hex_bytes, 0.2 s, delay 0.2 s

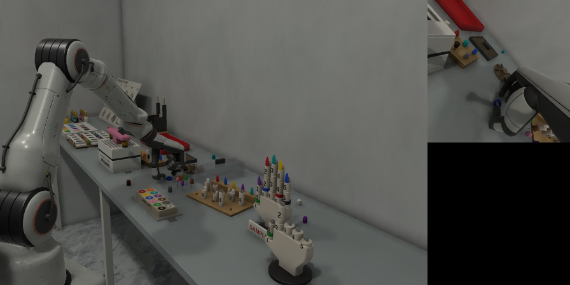R -161 502 1331, 12 99 -5, 70 -5 71, 16, tips 25 40 154, 24 93 156, 9 61 105, -14 57 94, -30 55 84. Base. Camera 508, 0 26 97, 100 -2 0

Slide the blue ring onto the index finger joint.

8057FB8018028D4849E26800800800800800800800800800800800800800800800800800800
